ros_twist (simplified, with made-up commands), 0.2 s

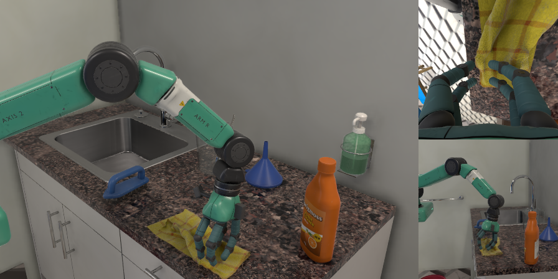R 522 -317 35, -23 -4 -97, 96 13 -23, 23, tips 18 -31 147, 18 8 146, -18 8 147, -18 -31 147. Camera 8 -855 636, 62 68 -39, 74 -67 1

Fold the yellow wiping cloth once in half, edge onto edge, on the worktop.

twist: {linear: {x: 0.058, y: 0.028, z: 0.069}, angular: {x: 0.03, y: -0.25, z: 0.00}}
gripper: {position: 0.023}
thumb: {thumb_x: 0.000, thumb_y: 0.000, thumb_z: 0.000}
index: {index_x: 0.000, index_y: 0.000, index_z: 0.000}
middle: {middle_x: 0.000, middle_y: 0.000, middle_z: 0.000}
ring: {ring_x: 0.000, ring_y: 0.000, ring_z: 0.000}
